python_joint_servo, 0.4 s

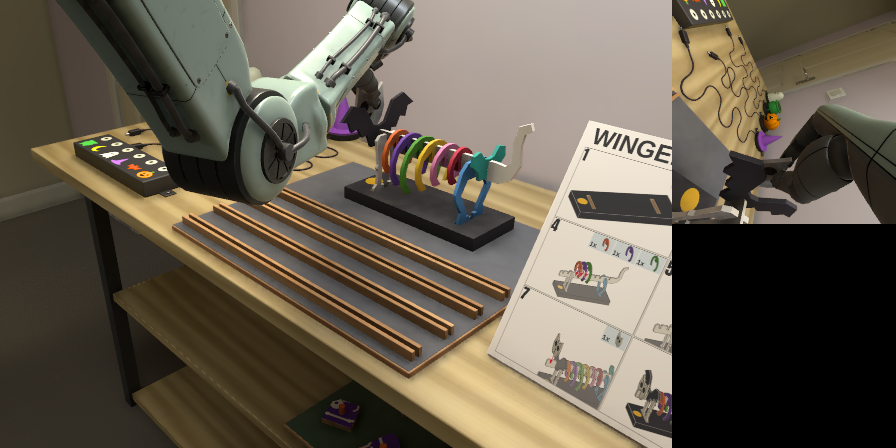R joints -39 26 81 33 -55 -76, 585 538 179, 53 32 -79, -20 95 25, 0, tips 19 47 148, 22 65 151, 8 54 76, -13 52 67. Torso joints 668. Base. Camera 108 -402 464, 36 82 -44, 91 -41 -1
arm.servo_j([-0.687, 0.455, 1.419, 0.582, -0.953, -1.334])
arm.gripper.move(0.000)
arm.move_thumb(0.019, 0.047, 0.148)
arm.move_index(0.022, 0.065, 0.151)
arm.move_middle(0.008, 0.054, 0.076)
arm.move_ring(-0.013, 0.052, 0.067)
torso.move(0.668)
base.move(0.000, 0.000, 0.000)

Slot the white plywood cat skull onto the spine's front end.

arm.servo_j([-0.691, 0.439, 1.414, 0.588, -0.920, -1.359])
arm.move_thumb(0.027, 0.080, 0.133)
arm.move_index(0.029, 0.031, 0.133)
